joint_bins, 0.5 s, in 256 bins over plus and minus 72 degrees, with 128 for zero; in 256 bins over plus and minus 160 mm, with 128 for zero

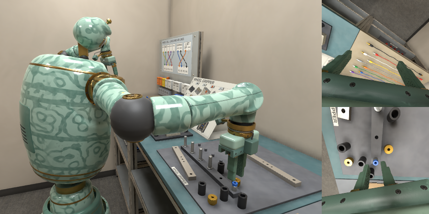R joints 104 114 -90 104 -128 113 -132, 272 -618 75, 0 0 -100, 100 -9 0, 27. L joints 156 69 -107 127 159 -123 101, 378 298 273, 21 0 -98, -1 100 0, 110. Torso joints 249. Base. Camera -214 -864 388, 63 74 -24, 76 -65 0

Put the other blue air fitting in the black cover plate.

129 128 120 128 130 119 133 62 128 128 128 128 128 128 128 255 128 128 128 128
